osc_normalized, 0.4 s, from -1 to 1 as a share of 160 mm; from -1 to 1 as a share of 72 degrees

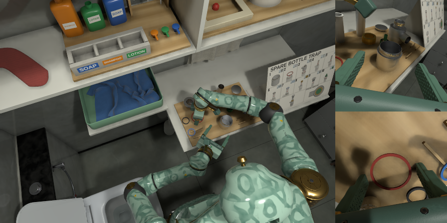R 561 -113 828, 0 0 -100, -82 57 0, 79. L 417 -149 902, 55 -80 -23, -82 -57 -1, 84. Base. Camera 163 199 1898, 41 -14 -90, -35 -94 -1

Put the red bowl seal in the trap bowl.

[0.001, -0.004, -0.007, 0.000, 0.000, 0.000, -0.13, 0.000, 0.000, 0.000, 0.000, 0.000, 0.000, -0.53, 0.000, 0.000, 0.000]
